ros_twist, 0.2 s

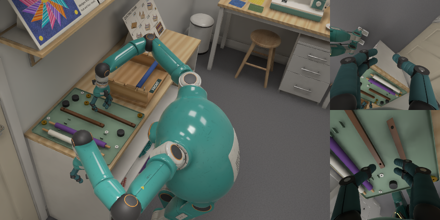R 498 -160 102, 5 8 -100, -57 -82 -10, 40, tips 0 -29 146, 12 28 147, -12 28 147. L 348 340 217, -1 0 -100, 87 50 0, 33, tips 0 26 145, 12 -25 146, -12 -25 146. Base. Camera -52 1061 1403, 12 -70 -70, -96 -25 8

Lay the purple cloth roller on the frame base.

right_twist: {linear: {x: 0.091, y: 0.210, z: -0.045}, angular: {x: 0.05, y: -0.03, z: 0.65}}
right_gripper: {position: 0.040}
right_thumb: {thumb_x: 0.000, thumb_y: 0.000, thumb_z: 0.000}
right_index: {index_x: 0.000, index_y: 0.000, index_z: 0.000}
right_middle: {middle_x: 0.000, middle_y: 0.000, middle_z: 0.000}
left_twist: {linear: {x: 0.000, y: 0.000, z: 0.000}, angular: {x: 0.00, y: 0.00, z: 0.00}}
left_gripper: {position: 0.034}
left_thumb: {thumb_x: 0.000, thumb_y: 0.000, thumb_z: 0.000}
left_index: {index_x: 0.000, index_y: 0.000, index_z: 0.000}
left_middle: {middle_x: 0.000, middle_y: 0.000, middle_z: 0.000}
cmd_vel: {linear: {x: 0.000, y: 0.000}, angular: {z: 0.00}}
